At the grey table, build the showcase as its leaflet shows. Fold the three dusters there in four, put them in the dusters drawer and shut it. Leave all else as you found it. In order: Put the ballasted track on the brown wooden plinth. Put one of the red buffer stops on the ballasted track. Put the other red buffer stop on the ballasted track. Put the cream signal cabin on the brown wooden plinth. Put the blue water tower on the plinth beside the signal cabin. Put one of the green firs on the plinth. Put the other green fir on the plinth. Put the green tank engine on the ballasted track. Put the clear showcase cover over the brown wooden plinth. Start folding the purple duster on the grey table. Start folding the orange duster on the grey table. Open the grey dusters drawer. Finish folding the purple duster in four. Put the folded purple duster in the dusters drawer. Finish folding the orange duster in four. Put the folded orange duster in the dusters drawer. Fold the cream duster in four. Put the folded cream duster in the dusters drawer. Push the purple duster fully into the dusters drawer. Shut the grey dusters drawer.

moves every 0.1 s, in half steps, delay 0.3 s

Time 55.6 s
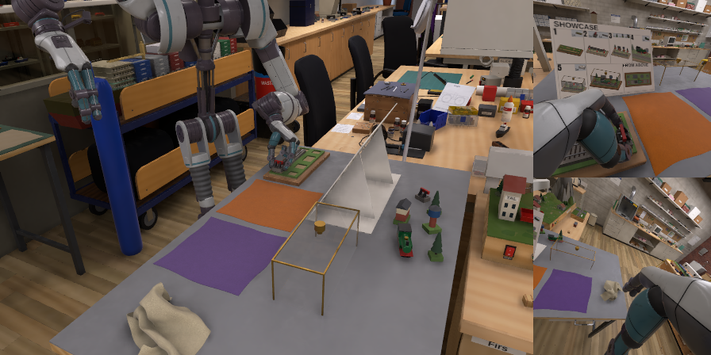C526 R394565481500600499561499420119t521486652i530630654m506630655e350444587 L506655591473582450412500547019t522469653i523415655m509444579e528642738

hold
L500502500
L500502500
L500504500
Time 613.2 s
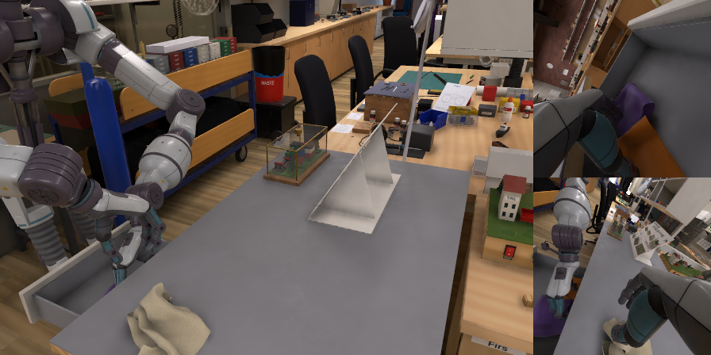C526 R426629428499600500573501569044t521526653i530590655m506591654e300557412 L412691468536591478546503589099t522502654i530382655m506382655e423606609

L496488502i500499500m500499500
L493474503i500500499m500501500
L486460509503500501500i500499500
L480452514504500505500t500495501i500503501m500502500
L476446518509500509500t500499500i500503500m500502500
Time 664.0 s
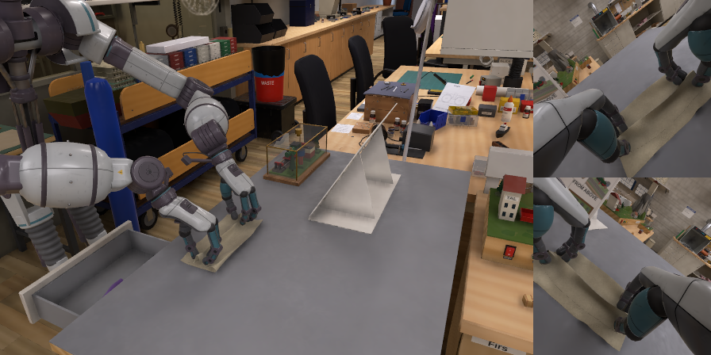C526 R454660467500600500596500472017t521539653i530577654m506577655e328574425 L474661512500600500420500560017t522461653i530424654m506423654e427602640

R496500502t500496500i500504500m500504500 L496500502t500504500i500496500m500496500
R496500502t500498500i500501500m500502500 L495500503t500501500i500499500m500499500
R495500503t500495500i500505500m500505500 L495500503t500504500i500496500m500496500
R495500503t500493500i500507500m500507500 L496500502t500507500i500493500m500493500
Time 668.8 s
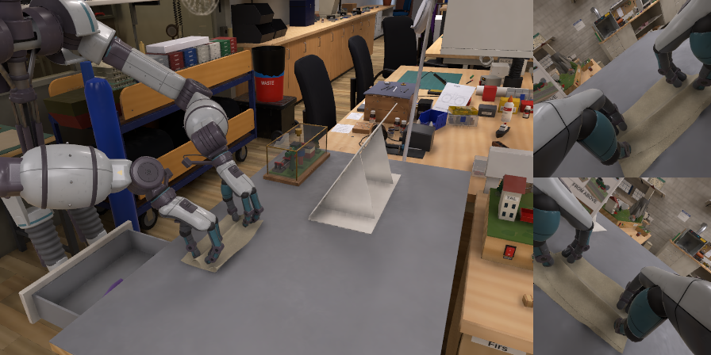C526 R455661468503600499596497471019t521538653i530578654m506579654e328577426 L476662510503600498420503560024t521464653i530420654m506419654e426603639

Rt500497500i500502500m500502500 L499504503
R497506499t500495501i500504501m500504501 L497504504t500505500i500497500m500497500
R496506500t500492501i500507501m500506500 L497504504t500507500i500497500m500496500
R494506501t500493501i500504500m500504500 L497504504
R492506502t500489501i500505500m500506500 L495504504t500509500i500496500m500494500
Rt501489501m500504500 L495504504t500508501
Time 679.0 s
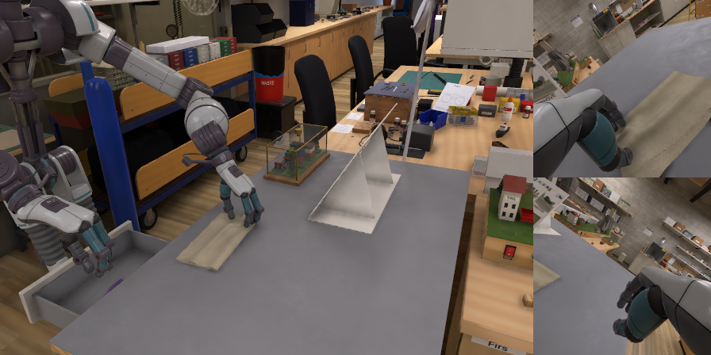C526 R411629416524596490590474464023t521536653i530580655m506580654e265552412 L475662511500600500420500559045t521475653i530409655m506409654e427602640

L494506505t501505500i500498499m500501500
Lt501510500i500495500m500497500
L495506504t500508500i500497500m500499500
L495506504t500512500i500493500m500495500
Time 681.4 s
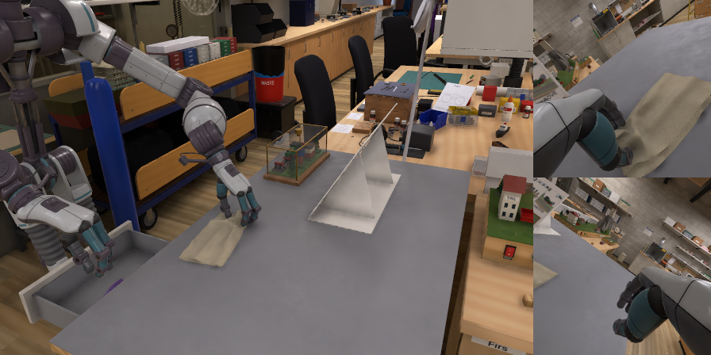C526 R411629416525596490590474464023t521536653i530580655m506580654e265552412 L472662513500600499420501560046t522475652i530409655m506408654e426602642

hold
Lt499501501
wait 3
Lt500502500i500499500m500499500
Lt500503500i500497500m500498500
Lt500504500m500497500
Li500497500
Lt500504500i500497500
Lt500505500i500496500m500499500
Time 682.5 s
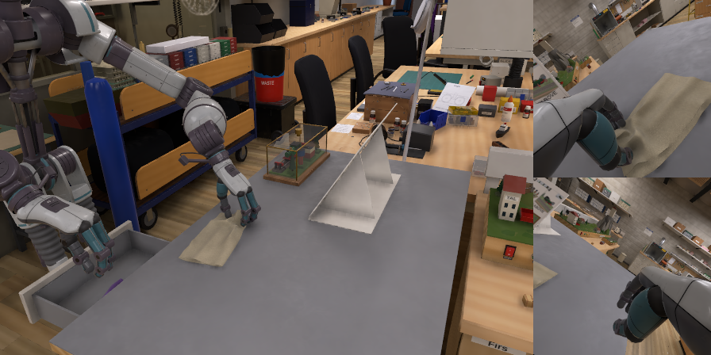C526 R411629416524596490590474464023t521536653i530580655m506580654e265552412 L472662513500600500420500559046t522475653i530408654m506407654e426602642

Lt500506500i500495500m500498500
Lt500506500
L500504500t500505501
Lt500506501i500496500m500497500
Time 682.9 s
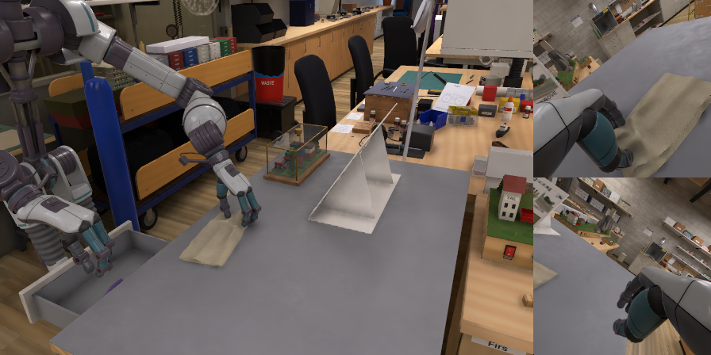C526 R411629416524596490590474464023t521536653i530580655m506580654e265552412 L472662513500600500420500560054t521479653i530404654m506405654e426602642

Lt500506501
Lt500506500m500497500
Lt500506500m500497500
Lt500506500i500498500m500497500
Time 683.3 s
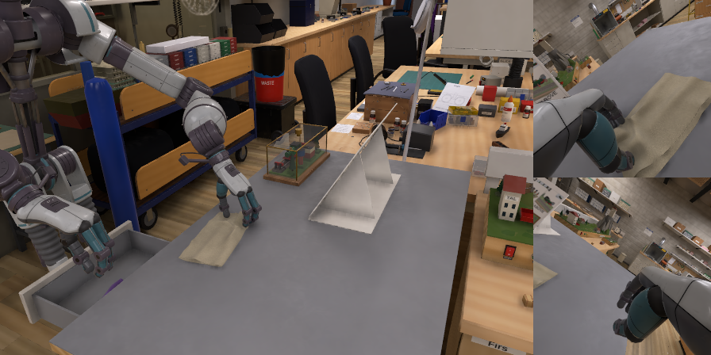C526 R411629416525596490590473464023t521536653i530580655m506580654e265552412 L473662513500600500420500559062t521484653i530400654m506402654e426602642

Lt500507500i500497500m500497500
hold
Lt501504500
Lt501505499i500495500m500497500
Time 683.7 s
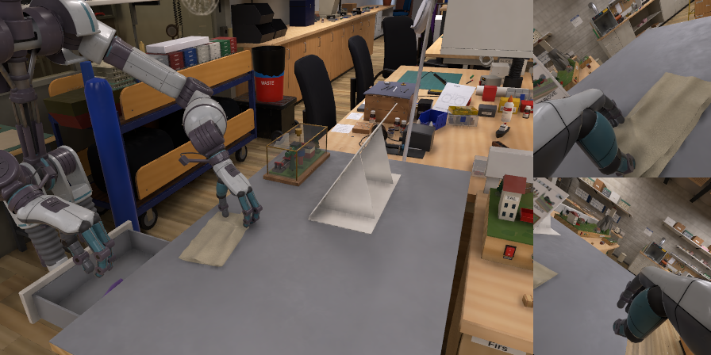C526 R411629416524596490590474464023t521536653i530580655m506580654e265552412 L473662513500600500420500559070t521488653i530398654m506398654e426602642

hold
Lt501505500i500494501m500496501
Lt501504500i500493500m500497500
hold
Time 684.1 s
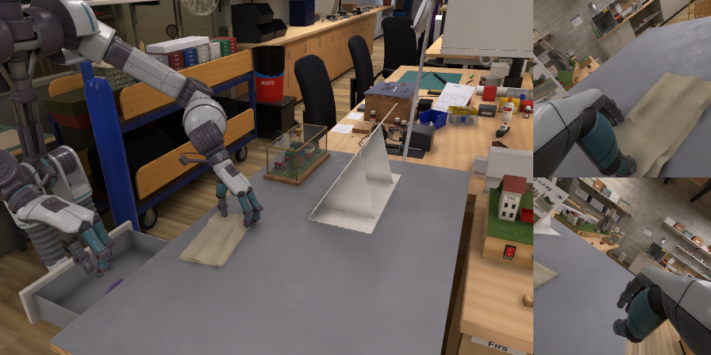C526 R411629416524596490590474464023t521536653i530580655m506580654e265552412 L472662513500600500420500560077t521493653i530396654m506395654e426602642

Li500494500
Li500494500m500499500
L500502500t500503500
L500498500i500494499
L500486500
L502474499
L502460499t500498500i500502500
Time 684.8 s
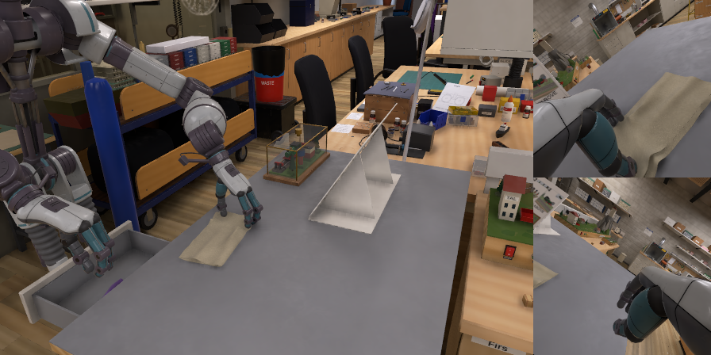C526 R411629416524596490590474464023t521536653i530580655m506580654e265552412 L472662513500600500420500560080t522493653i530392655m505392654e426602642

L500460500i500504500
L500474500t500497500i500504500
L500494500500500500500
hold
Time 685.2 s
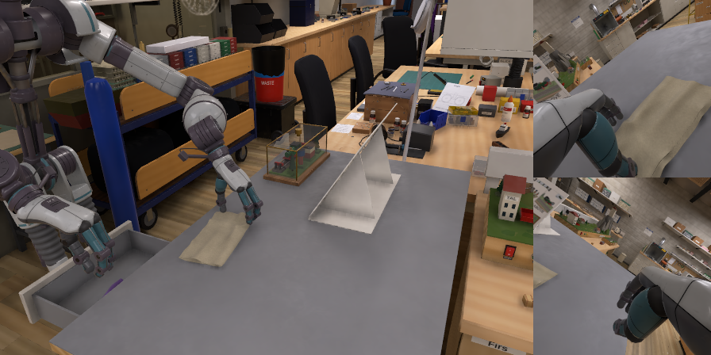C526 R411629416525596490590473464023t521536653i530580655m506580654e265552412 L473656513501600499420501559084t522495653i530388654m505392654e427600643

hold
L498498496500508500500t500498500i500502500
L496498495500514500500t500497500i500503500m500502500
L494498492500522500500t500496500m500501500
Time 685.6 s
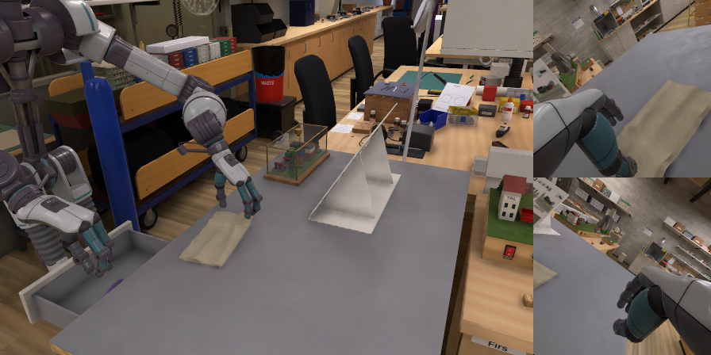C526 R411629416524596490590474464023t521536653i530580655m506580654e265552412 L473654513501600499420501559081t522493653i530391654m505392654e427600643

L493498490500530500500t500492500i500506500m500503500
L493494486500536500500t499497500i500503500e515474504
L493494486501538502500t500497500i500503500
L490494485499538503500t500492500i500506500m500504500
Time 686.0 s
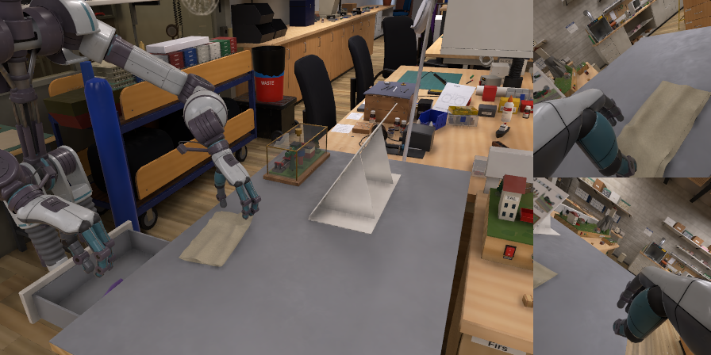C526 R411629416524596490590474464023t521536653i530580655m506580654e265552412 L471654512501600500429501571074t522488653i530395654m506394654e428598644

L490496485499538503500t500498500i500503500m500503500
L489496485500538500500i500501500m500501500
L490496485500538500500t500497500i500503500m500502500
L490498483501538502500t499500500i500501500m500501500
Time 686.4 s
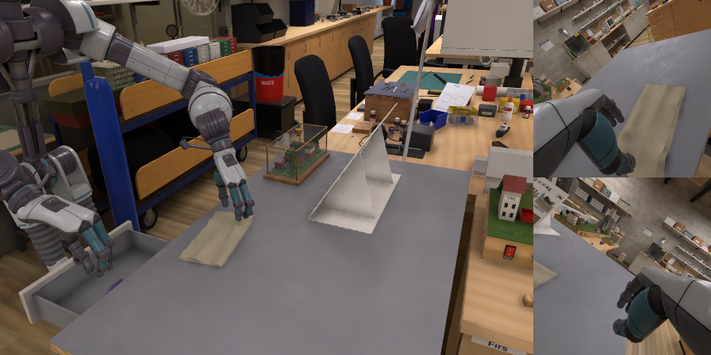C526 R411629416524596490590474464023t521536653i530580655m506580654e265552412 L470653509500600500448500585063t522482653i530400654m506397654e431593643

L488502484499538503500t500498500i500503500m500505500
L489502481498538501500t500501500i500500501m500501500e512484479
L490506483500538500500t500495500i500503500m500501500
L489506481500540500500t500499500i500501500m500501500
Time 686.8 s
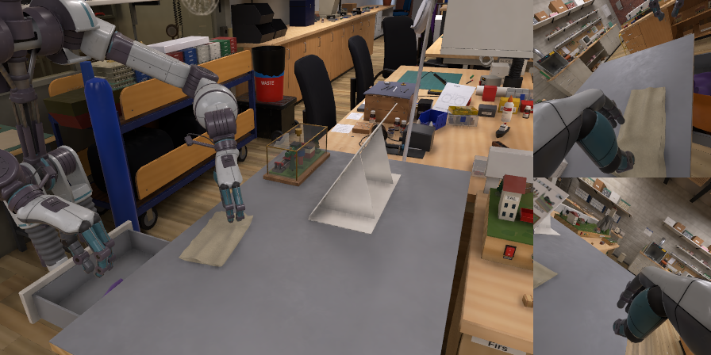C526 R411629416524596490590474464023t521536653i530580655m506580654e265552412 L468652506500600500473500596061t521481653i529402654m506399654e434590640

L487506482501540502500t500497500i500504500m500505500
L486506480501538502500
L489506481500536500500t500497500i500503500m500505500
L488510484500534500500m500501500
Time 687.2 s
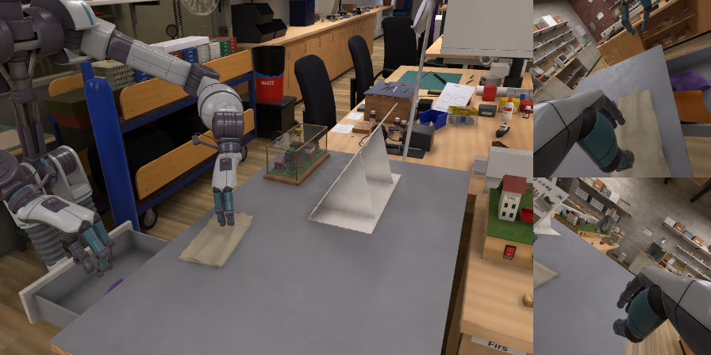C526 R411629416524596490590474464023t521536653i530580655m506580654e265552412 L465653502501600500501500600056t522479653i529404654m506401654e435588634

L492514488500530500500t500491499i500506499m500502499
L494520492501520502500t500499500i500501500m500502500
L497526495t500497500i500502500
L498526496500500500500t500503501i500498501
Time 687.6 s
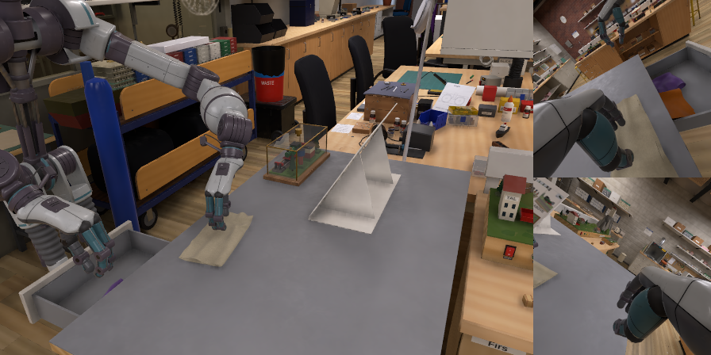C526 R411629416524596490590474464023t521536653i530580655m506580654e265552412 L463655499500600500526500597050t522477653i529407654m506406654e435589627

L499520498
L501510502
Lt500501500
hold
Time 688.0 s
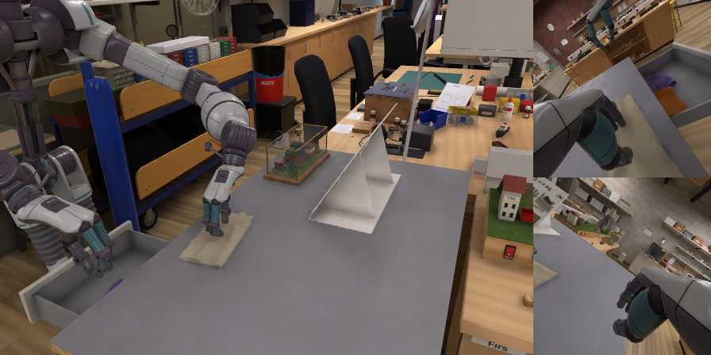C526 R411629416524596490590474464023t521536653i530580655m506580654e265552412 L462660497500600500531500595046t521475653i529408655m506408654e434591625

hold
L500502500
L500508500
L500514500
L500516500
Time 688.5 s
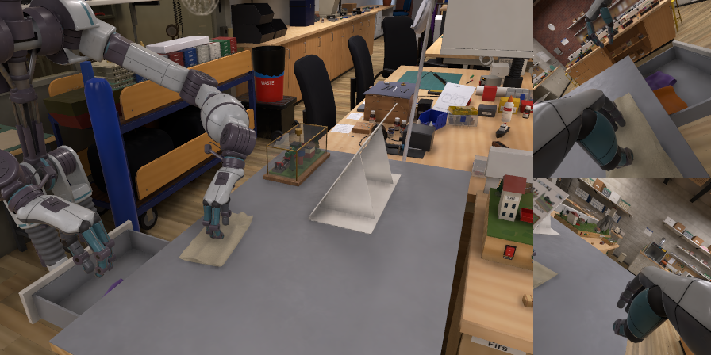C526 R411629416524596490590474464023t521536653i530580655m506580654e265552412 L462660498500600500531500595047t521476653i529408655m506408654e434591625

L500512500
L500512500
Li501499500
hold
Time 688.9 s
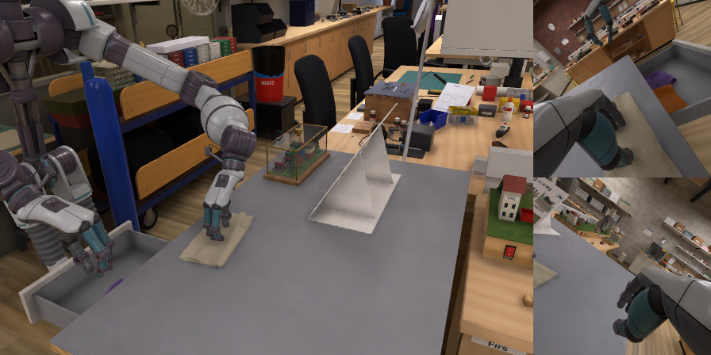C526 R411629416525596490590473464023t521536653i530580655m506580654e265552412 L462662497500600499531501595047t521476653i529409655m506408654e433592624

L501510502
hold
Li500498500
hold
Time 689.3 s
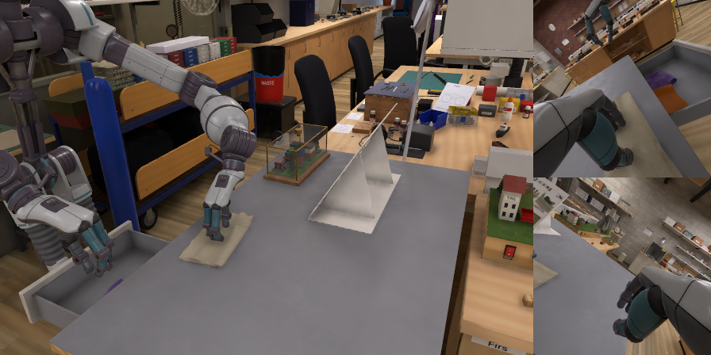C526 R411629416524596490590474464023t521536653i530580655m506580654e265552412 L462662497500600500531500595048t522476653i530409655m506408654e433592624

hold
Lt500496500i500503500m500503500
L500508500t500495500i500504500m500505500
hold
Lt500495500i500505500m500505500
Lt500495500m500505500
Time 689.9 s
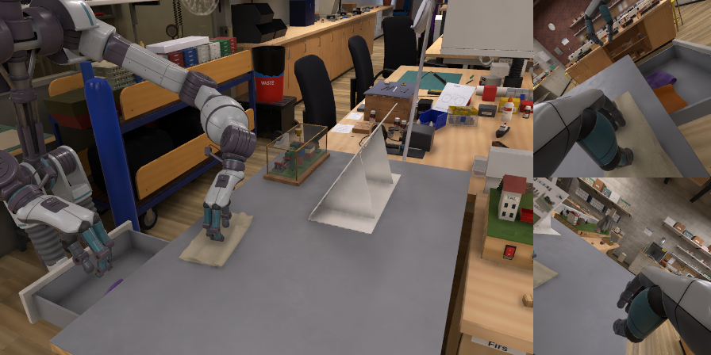C526 R411629416524596490590474464023t521536653i530580655m506580654e265552412 L462662497500600500531500595046t521475653i530408654m506409654e434592624

Li500505500m500505500
Lt500495500i500505500m500505500
Lt500495500i500505500m500505500
Lt500495500i500505500m500505500
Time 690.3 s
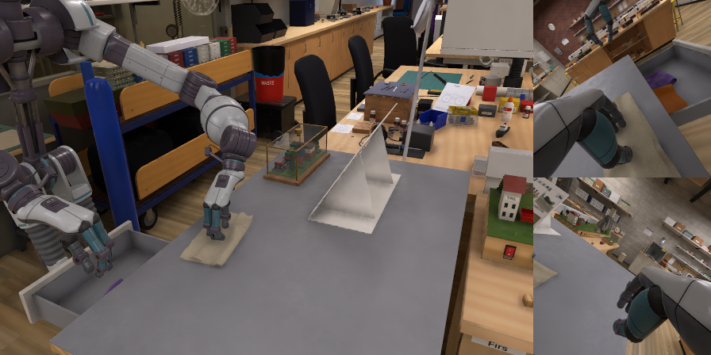C526 R411629416524596490590474464023t521536653i530580655m506580654e265552412 L462662497500600500531500595035t521470653i530413655m506416654e434592624

Lt500495500i500505500m500505500
Lt500494500i500505500m500505500
Lt500494500i500505500m500505500
Lt500494500i500506500m500505500
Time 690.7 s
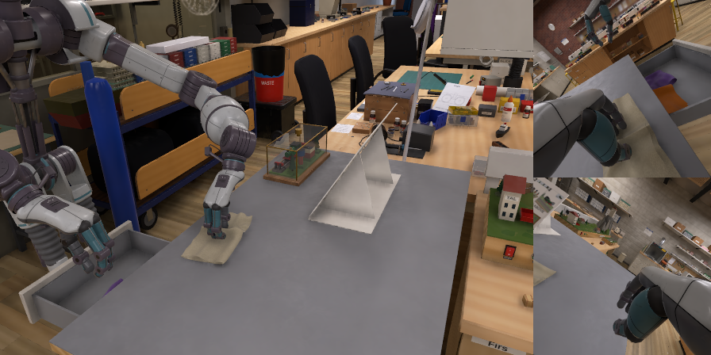C526 R411629416525596490590473464023t521536653i530580655m506580654e265552412 L462662497500600500531500595026t521466654i530418655m506422654e434592624

Lt500493500i500506500m500505500
Lt500493500i500506500m500505500
Lt500493500i500506500m500505500
Lt500492499i500506500m500506500
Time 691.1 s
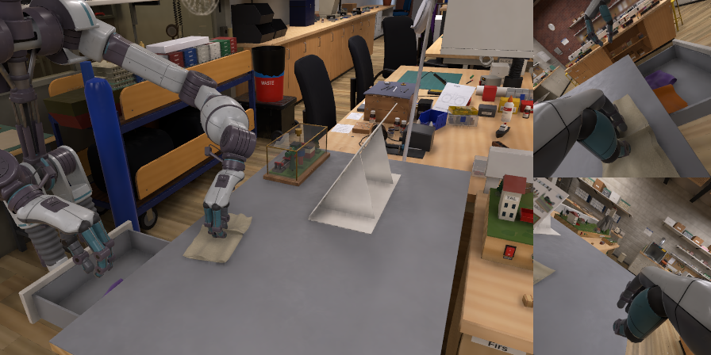C526 R411629416525596490590473464023t521536653i530580655m506580654e265552412 L462662497500600500531500595015t521461654i530423655m506428655e434592624

Lt500492499i500507499m500506499
Lt500497499i500503499m500507499
Lt501492498i500506498m500504498
R502500499 Lt502484495i500509497m501506497
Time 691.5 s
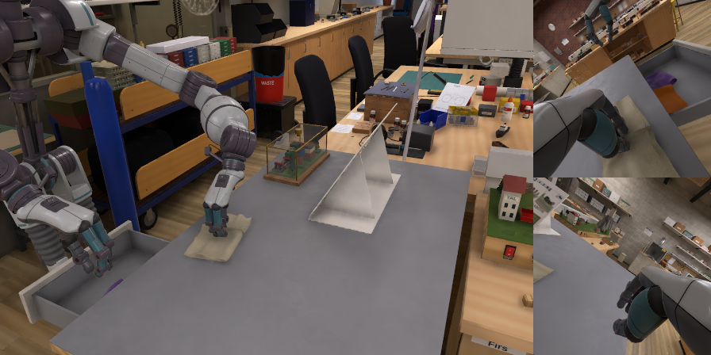C526 R411629416525596490590473464023t521536653i530580655m506580654e265552412 L462662497500600499531501595006t521456654i530428656m506432656e434592624

Lt503476492i500514495m501508496
Lt503475491i499514495m501509496
hold
Lt502476491
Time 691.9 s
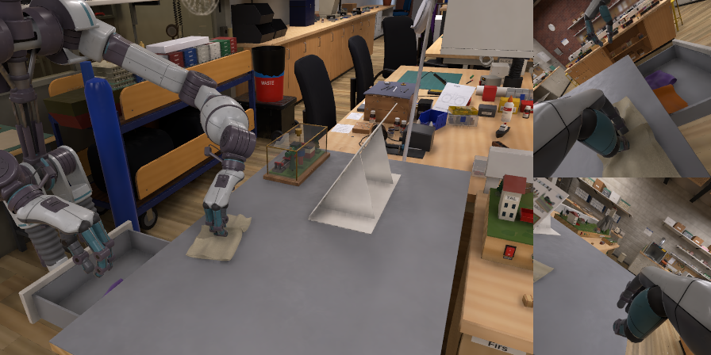C526 R411629416525596490590473464023t521536653i530580655m506580654e265552412 L462662497500600500531500595000t522454654i530433654m506434655e434592624

hold
Li500514494
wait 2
L500500500
L501498502
L501490502
L500482500
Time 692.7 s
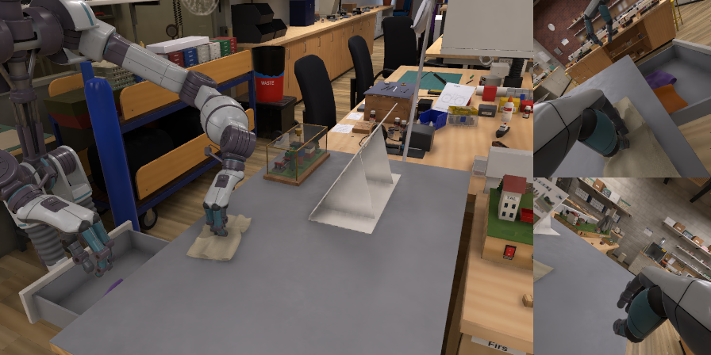C526 R411629416524596490590474464023t521536653i530580655m506580654e265552412 L462662497500600500531500595000t522454654i529433654m506434655e434592624

L500476500
L498476501
L498476501501500502500
L499476498
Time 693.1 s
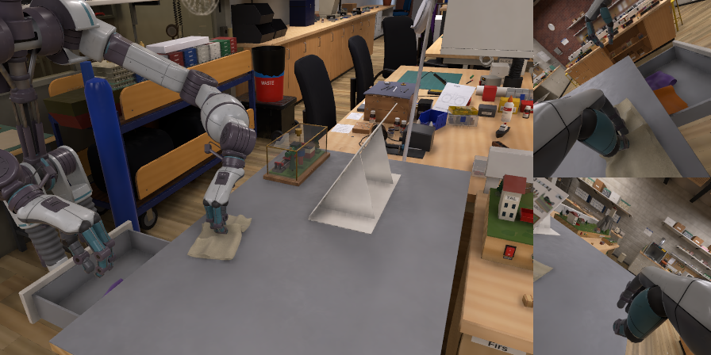C526 R411629416525596490590473464023t521536653i530580655m506580654e265552412 L463658498500600500531500595000t522454654i529433654m506434655e434591625

L500476500
L500476500
L500474500
L499474498
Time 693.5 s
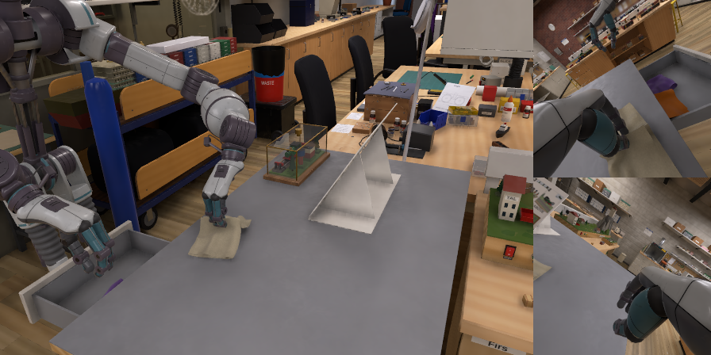C526 R411629416525596490590473464023t521536653i530580655m506580654e265552412 L462653498500600500531500595000t522454654i529433654m506434655e435589625

L500476500
L498480501
L498484501
L500488500
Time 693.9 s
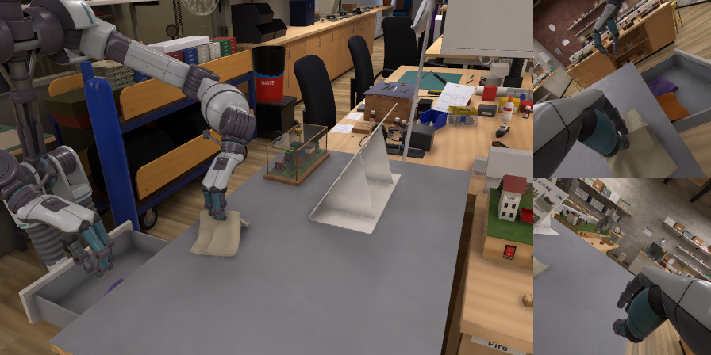C526 R411629416525596490590473464023t521536653i530580655m506580654e265552412 L462647497500600500531500595000t522454654i529433654m506434655e436587626

hold
L500498500
hold
hold
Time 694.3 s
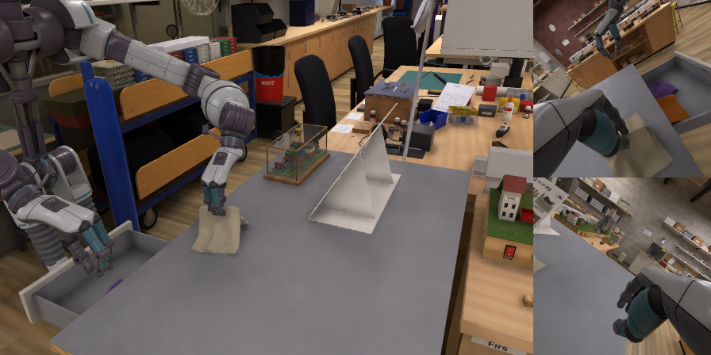C526 R411629416525596490590473464023t521536653i530580655m506580654e265552412 L462645498500600500531500595000t522454654i529433654m506434655e437586626

hold
L500492500
L500482500e506486504
L500470500
L500464500
L498460501
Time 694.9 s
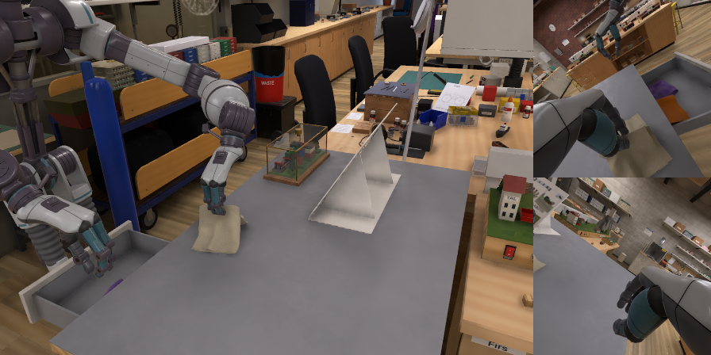C526 R411629416524596490590474464023t521536653i530580655m506580654e265552412 L462644497499600500531500595000t522454654i529433654m506434655e437585627

L498456501500502500500
L497452499
L496452500
L489456501500502500500
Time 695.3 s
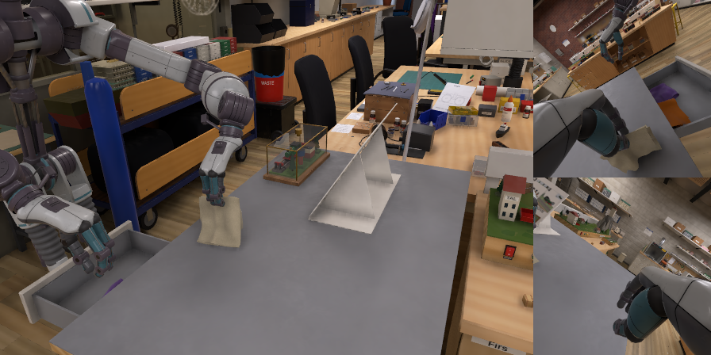C526 R411629416525596490590474464023t521536653i530580655m506580654e265552412 L462634498500600500532500595000t522454654i529433654m506434655e439581627

L486460502
L479466501500502500500e508482507
L473474504500504500500e506484508
L467484505
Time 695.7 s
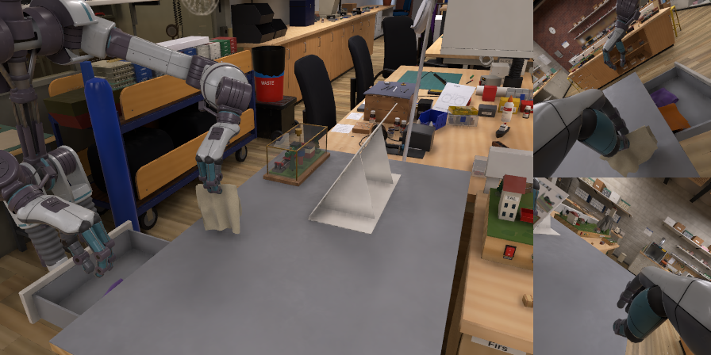C526 R411629416524596490590474464023t521536653i530580655m506580654e265552412 L460625498500600500533500594000t522454654i529433654m506434655e440578628

L461490506500504500500
L457494507501504502500
L454498506501504502500
L454498506500504500500
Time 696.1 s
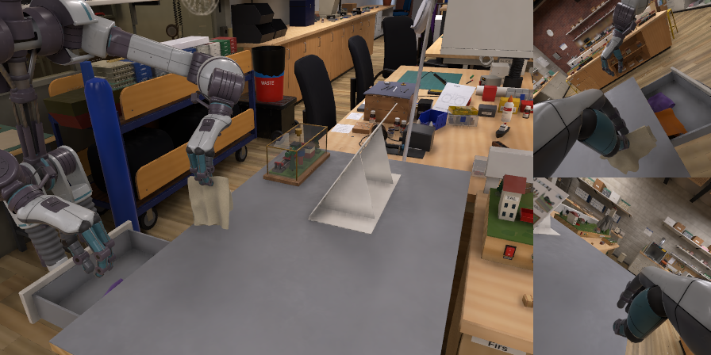C526 R411629416524596490590474464023t521536653i530580655m506580654e265552412 L453622499501600500535500594000t522454654i529433654m506434655e441576631

L452498505500504500500
L452498507
L452498507501504502500
L452500507
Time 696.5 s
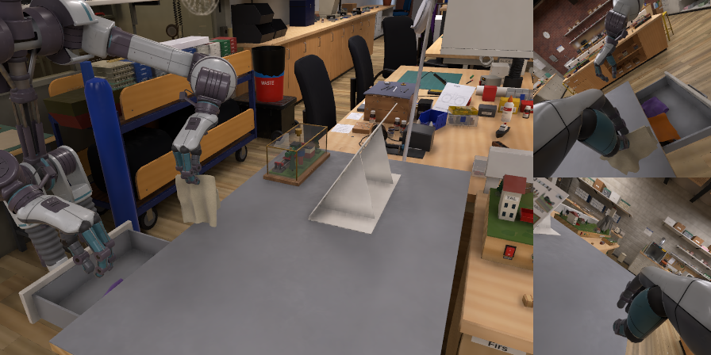C526 R411629416524596490590474464023t521536653i530580655m506580654e265552412 L443621500501600500538500593000t522454654i529433654m506434655e440577633

L454502506500504500500e500500509
L454506506500504500500e499500512
L454506506
L452506507501502502500
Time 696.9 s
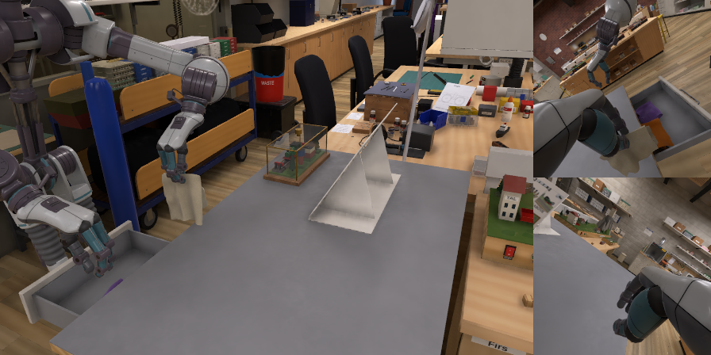C526 R411629416524596490590474464023t521536653i530580655m506580654e265552412 L434621501500600500540500592000t522454654i529433654m506434655e440578635

L453508509501502502500
L453510509500504500500
L455508508
L454508506
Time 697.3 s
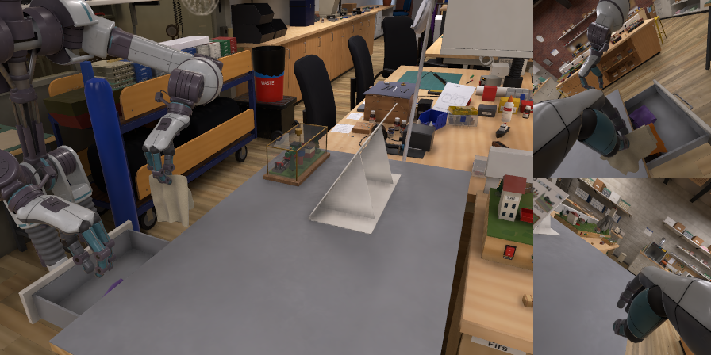C526 R411629416524596490590474464023t521536653i530580655m506580654e265552412 L425623503500600500541500591000t522454654i529433654m506434655e439579637

L454508506501502502500
L452510507
L455510508500504500500
L457514507
